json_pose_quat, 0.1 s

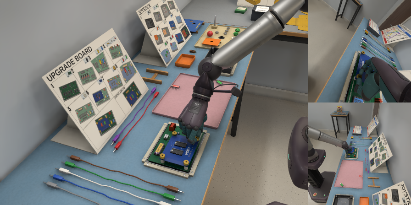R 447 144 31, 0 -1 -100, 16 99 -1, 3, tips 17 34 106, 18 59 108, 6 44 64, -10 41 58, -21 41 52. Base. Camera 275 860 693, 33 -75 -57, -92 -39 -3
{"arm": {"position": [0.447, 0.144, 0.031], "rotation": [0.000, -0.079, -0.997, 0.003], "gripper": 0.003, "thumb": [0.017, 0.034, 0.106], "index": [0.018, 0.059, 0.108], "middle": [0.006, 0.044, 0.064], "ring": [-0.010, 0.041, 0.058], "little": [-0.021, 0.041, 0.052]}, "base": [0.000, 0.000, 0.000]}

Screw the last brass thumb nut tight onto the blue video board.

{"arm": {"position": [0.446, 0.142, 0.031], "rotation": [0.001, -0.355, -0.935, 0.003], "gripper": 0.000, "thumb": [0.018, 0.037, 0.104], "index": [0.019, 0.052, 0.104], "middle": [0.006, 0.045, 0.063], "ring": [-0.010, 0.041, 0.057]}}
